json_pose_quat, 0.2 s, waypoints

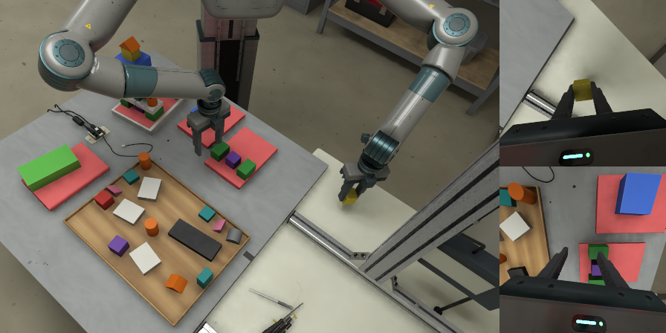R 399 -151 105, 0 0 -100, -51 86 0, 73. L 632 272 66, 1 0 -100, 5 100 0, 38. Base. Camera 1087 -263 1015, -53 21 -82, 21 97 11
{"right": {"position": [0.399, -0.151, 0.105], "rotation": [0.002, -0.264, 0.965, -0.002], "gripper": 0.073}, "left": {"position": [0.632, 0.272, 0.066], "rotation": [0.003, 0.025, 1.000, 0.002], "gripper": 0.038}, "base": [0.000, 0.000, 0.000]}

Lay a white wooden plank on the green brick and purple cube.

{"right": {"position": [0.418, -0.200, 0.103], "rotation": [0.001, -0.157, 0.988, -0.002]}, "left": {"position": [0.632, 0.272, 0.067], "rotation": [0.003, 0.025, 1.000, 0.003], "gripper": 0.000}}
